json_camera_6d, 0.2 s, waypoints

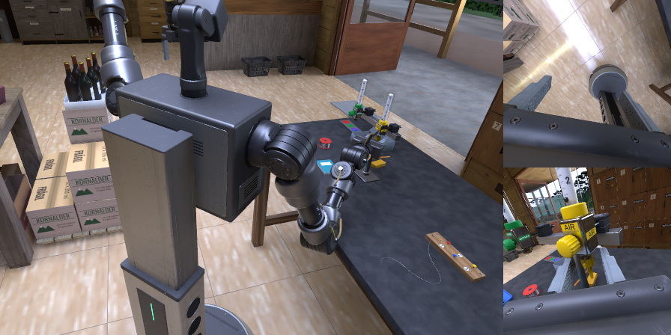R 490 -114 1305, 66 -38 65, 75 39 -53, 41. L -295 -434 1350, -6 84 54, 86 31 -39, 110. Base. Camera 820, 6 -84 -54
{"right": {"position": [0.490, -0.114, 1.305], "rotation": [0.054, -0.839, -0.541, 0.752, 0.391, -0.531], "gripper": 0.041}, "left": {"position": [-0.295, -0.434, 1.350], "rotation": [0.501, -0.446, 0.742, 0.863, 0.314, -0.395], "gripper": 0.110}, "base": [0.000, 0.000, 0.000]}

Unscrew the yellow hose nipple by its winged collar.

{"right": {"position": [0.491, -0.114, 1.305], "rotation": [0.054, -0.839, -0.542, 0.863, 0.312, -0.397], "gripper": 0.041}, "left": {"position": [-0.295, -0.434, 1.350], "rotation": [0.501, -0.446, 0.742, 0.863, 0.314, -0.395], "gripper": 0.110}, "base": [0.000, 0.000, 0.000]}
